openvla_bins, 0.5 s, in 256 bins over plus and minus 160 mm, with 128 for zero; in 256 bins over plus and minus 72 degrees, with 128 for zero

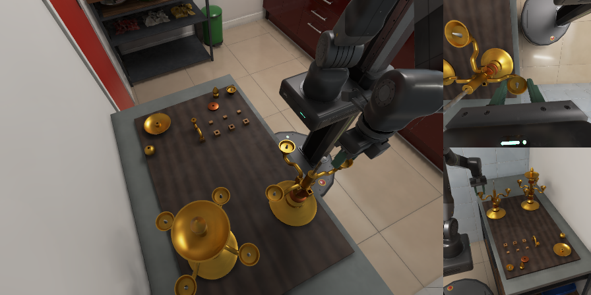R 315 30 555, 1 55 84, 90 -38 23, 42. Base. Camera 1581, -4 -54 -84

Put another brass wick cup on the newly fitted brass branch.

128 131 133 128 128 128 135 128 128 128
